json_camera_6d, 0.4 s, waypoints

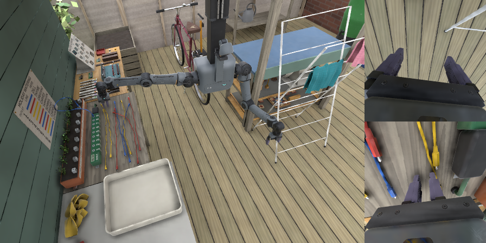R -663 -137 1780, -10 64 76, -90 27 -35, 22. L 803 182 1828, 9 67 74, 98 -21 8, 94. Base. Camera 1976, -9 -67 -74
{"right": {"position": [-0.663, -0.137, 1.780], "rotation": [0.429, 0.722, -0.544, -0.897, 0.270, -0.349], "gripper": 0.022}, "left": {"position": [0.803, 0.182, 1.828], "rotation": [-0.205, -0.710, 0.673, 0.975, -0.208, 0.077], "gripper": 0.094}, "base": [0.000, 0.000, 0.000]}

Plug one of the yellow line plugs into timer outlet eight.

{"right": {"position": [-0.658, -0.125, 1.768], "rotation": [0.431, 0.722, -0.541, -0.898, 0.284, -0.337], "gripper": 0.022}, "left": {"position": [0.803, 0.182, 1.828], "rotation": [-0.205, -0.710, 0.674, 0.975, -0.208, 0.077], "gripper": 0.094}, "base": [0.000, 0.000, 0.000]}
